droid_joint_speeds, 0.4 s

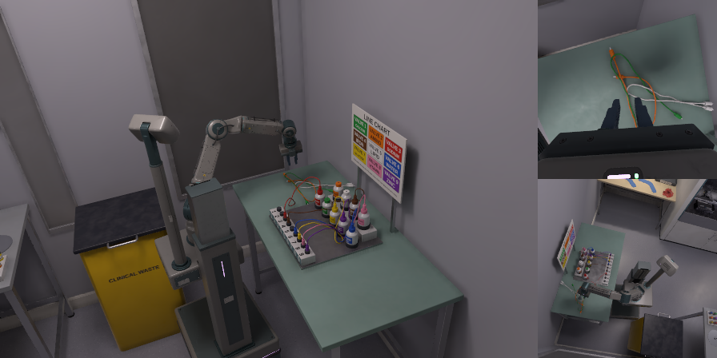R joints 46 36 -57 86 43 71 -92, 165 -563 155, 17 -13 -98, -31 -95 7, 25. Torso joints 427. Base. Camera -1606 340 1295, 78 -33 -53, -44 -89 -9

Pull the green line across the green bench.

[-0.14, 0.36, 0.13, -0.32, -0.13, 0.12, -0.08, 0.77, -0.001, 0.000, 0.000, 0.000]
